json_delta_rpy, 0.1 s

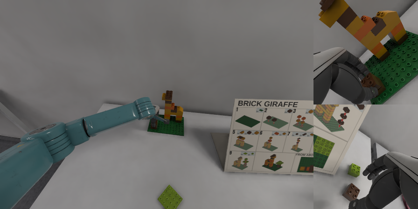R 323 -728 70, 0 0 -100, 87 -49 0, 62, tips 16 8 125, 21 85 126, 4 85 126. L 583 30 47, 2 0 -100, -99 15 -2, 25, tips 16 -26 124, 20 -66 125, 4 -66 125. Base. Head 2 42. Camera 159 3 548, 74 3 -67, 4 -100 0

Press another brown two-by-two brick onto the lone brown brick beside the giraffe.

{"right": {"position": {"x": 0.3, "y": 0.0, "z": 0.2}}, "left": {"position": {"x": -1.2, "y": 1.0, "z": -2.7}, "grip": 0.11}}
